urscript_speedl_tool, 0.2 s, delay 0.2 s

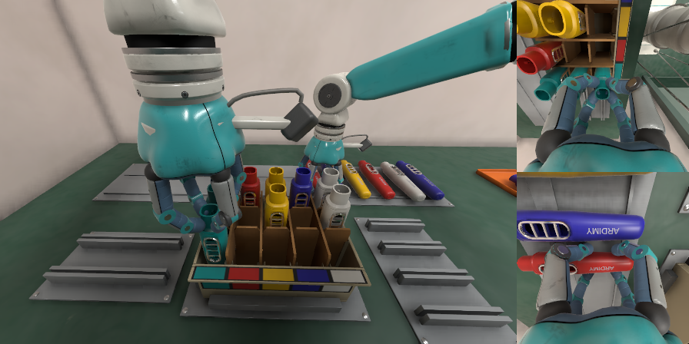R 148 284 371, 0 100 -1, -71 -1 -70, 38, tips 0 -27 123, 25 0 123, 0 25 123, -28 0 123. L -54 155 145, 0 100 1, 69 0 -72, 16, tips 0 15 123, 16 0 122, 0 -14 123, -14 0 123. Base. Head 0 34. Camera 305, 0 56 83, 100 0 0

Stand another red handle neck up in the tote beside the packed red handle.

speedl(in_tool([0.002, 0.002, -0.016, 0.00, 0.00, 0.00]), a=5) # right
rq_move(214) # right
set_thumb([0.000, 0.000, 0.000]) # right
set_index([0.000, 0.000, 0.000]) # right
set_middle([0.000, 0.000, 0.000]) # right
set_ring([0.000, 0.000, 0.000]) # right
speedl(in_tool([0.000, 0.000, 0.000, 0.00, 0.00, 0.00]), a=5) # left
rq_move(254) # left
set_thumb([0.000, 0.029, 0.024]) # left
set_index([0.040, 0.005, 0.030]) # left
set_middle([0.000, -0.044, 0.037]) # left
set_ring([-0.040, 0.005, 0.029]) # left
set_base([0.000, 0.000, 0.00])
set_head([0.00, 0.00])
